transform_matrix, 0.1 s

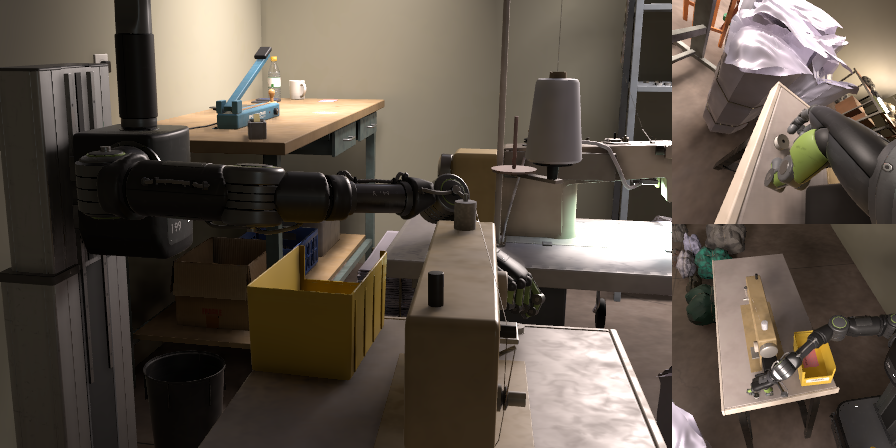R 685 -36 783, -1 0 -100, 98 -19 -1, 30, tips 18 19 100, 19 81 98, 6 50 71, -12 46 64, -26 43 58. Camera 705 -1298 1218, -22 95 -22, 97 23 0
matrix: 0.190 0.982 -0.015 0.685 0.982 -0.190 -0.001 -0.036 -0.004 -0.015 -1.000 0.783; gripper: 0.030; thumb: 0.018 0.019 0.100; index: 0.019 0.081 0.098; middle: 0.006 0.050 0.071; ring: -0.012 0.046 0.064; little: -0.026 0.043 0.058

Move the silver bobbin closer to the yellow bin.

matrix: 0.156 0.988 -0.014 0.690 0.988 -0.156 -0.001 -0.040 -0.003 -0.014 -1.000 0.779; gripper: 0.029; thumb: 0.018 0.021 0.100; index: 0.019 0.078 0.097; middle: 0.006 0.050 0.069; ring: -0.012 0.046 0.062; little: -0.026 0.043 0.057
